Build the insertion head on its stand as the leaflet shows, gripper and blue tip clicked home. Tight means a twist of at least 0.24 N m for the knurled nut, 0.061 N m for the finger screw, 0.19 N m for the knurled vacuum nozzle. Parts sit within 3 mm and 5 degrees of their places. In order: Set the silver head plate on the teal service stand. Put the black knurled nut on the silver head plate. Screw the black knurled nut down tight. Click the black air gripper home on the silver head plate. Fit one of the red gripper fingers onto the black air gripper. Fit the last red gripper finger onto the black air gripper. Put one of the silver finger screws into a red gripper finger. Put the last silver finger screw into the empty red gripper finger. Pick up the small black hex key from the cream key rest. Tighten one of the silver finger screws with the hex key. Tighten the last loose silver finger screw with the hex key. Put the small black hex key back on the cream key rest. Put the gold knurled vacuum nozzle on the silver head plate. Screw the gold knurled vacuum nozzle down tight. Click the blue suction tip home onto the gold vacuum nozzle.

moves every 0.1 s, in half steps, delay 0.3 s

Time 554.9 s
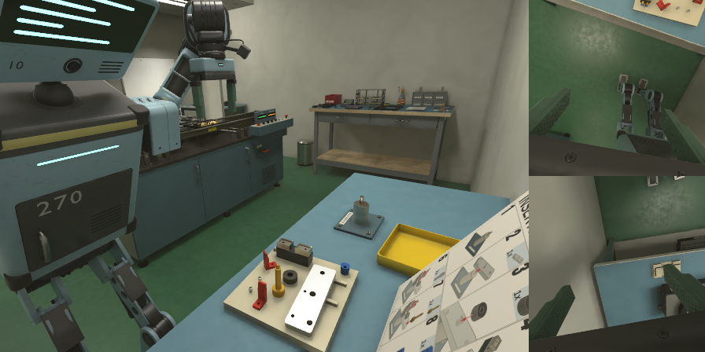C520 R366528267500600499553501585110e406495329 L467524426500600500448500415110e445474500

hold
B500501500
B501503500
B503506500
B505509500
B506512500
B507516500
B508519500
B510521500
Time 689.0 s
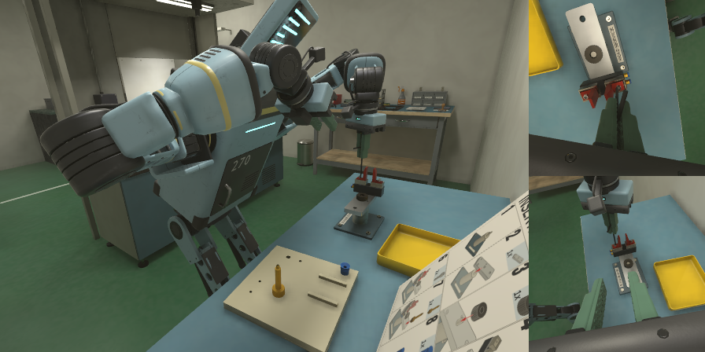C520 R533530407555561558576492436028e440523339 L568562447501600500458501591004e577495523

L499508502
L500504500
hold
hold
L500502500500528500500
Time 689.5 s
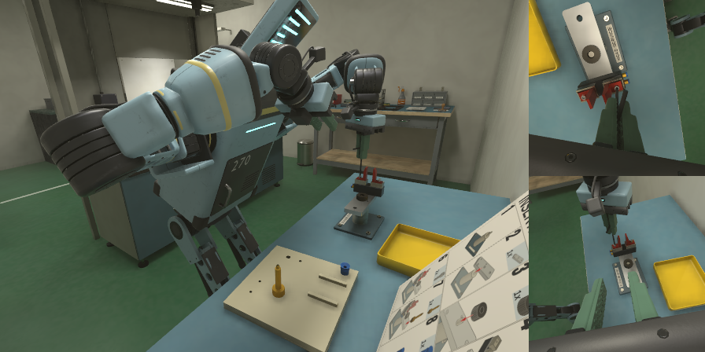C520 R533530407555561558576492436028e440523339 L568563447500600500459500591004e577495523

L501502498502558501500
L501502498502584501500
L500502500502602501500e511520502
L500502500501610503500
L500502500501610503500
L500502500501610503500e511522502
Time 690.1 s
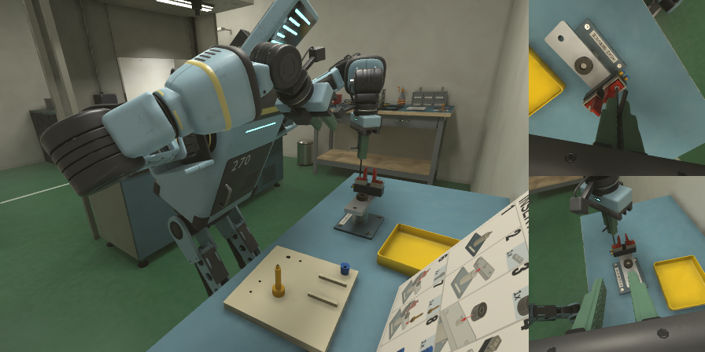C520 R533530407555561558576492436028e440523339 L568563447501600501517499599004e579499522

L500502500502612501500
L500502500502612501500
L500502500501610503500
L500502500501610503500e508520502
L498502499502606501500
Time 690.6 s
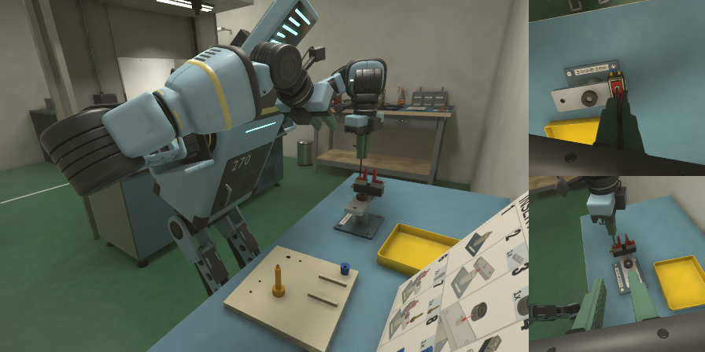C520 R533530407555561558576492436028e440523339 L568563447501600500594499534004e582506522

L498502499500584500500
L500502500499558502500
L501502498499530502500
L501502498500510500500
hold
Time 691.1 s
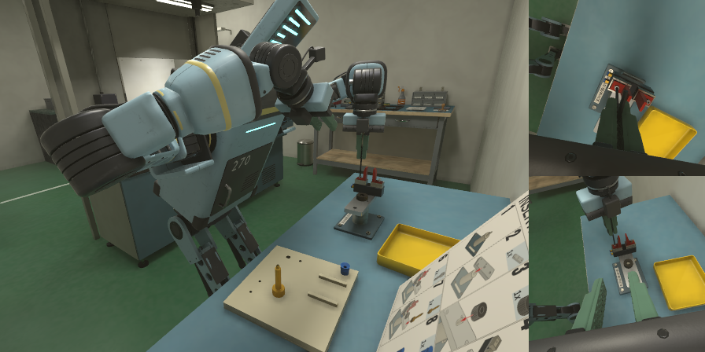C520 R533530407555561558576492436028e440523339 L568563447500600500588500452004e584511522

hold
L500502500499528502500
L500502500499560502500e502506504
L500502500502586501500
L499502497502604501500
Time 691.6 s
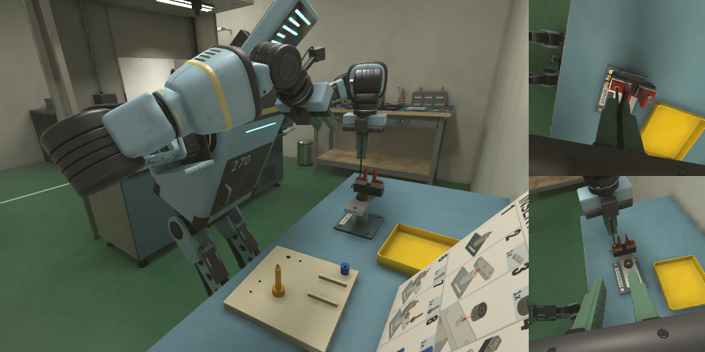C520 R533530407555561558576492436028e440523339 L568563447500600500581500441004e584512522

L500502500502614501500
L500502500501610503500e505516503
L500502500499588502500
L500502500500562500500
L501502498500532500500
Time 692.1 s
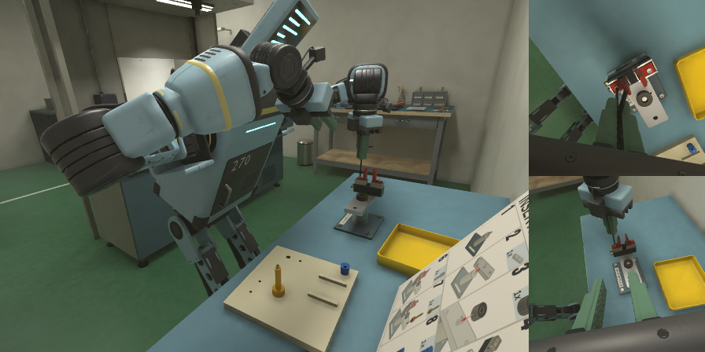C520 R533530407555561558576492436028e440523339 L568563447500600500499500400004e585515521

hold
hold
L500502500500524500500
L500502500500552500500
L500502500502574501500
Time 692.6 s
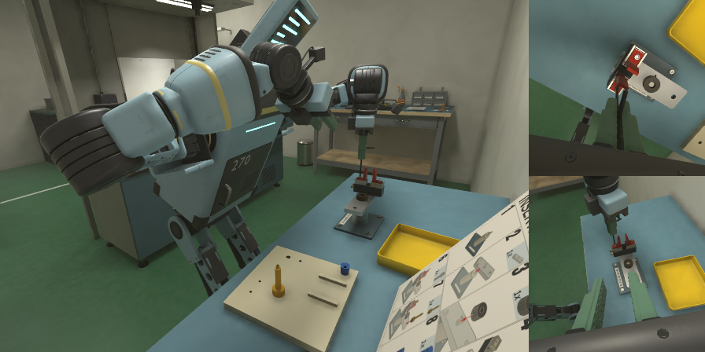C520 R533530407555561558576492436028e440523339 L568563447500600500470500405004e585517521

L501502498502588501500e503506499
L500502500501596503500
L500502500501594503500
L500502500500574500500
L500502500500552500500
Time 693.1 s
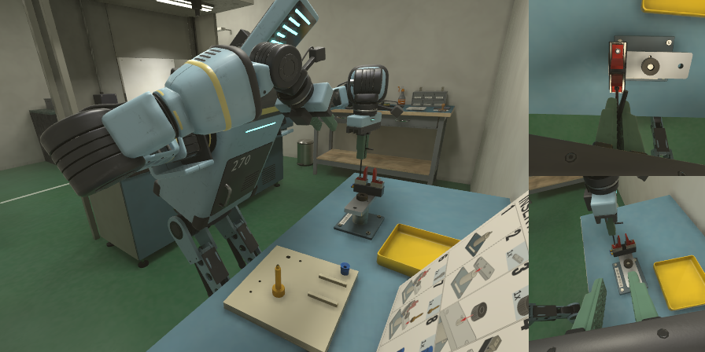C520 R533530407555561558576492436028e440523339 L568563447500600500415500447004e586519521

L501502498500528500500
hold
hold
L500496500500490500500
L500488500500478500500
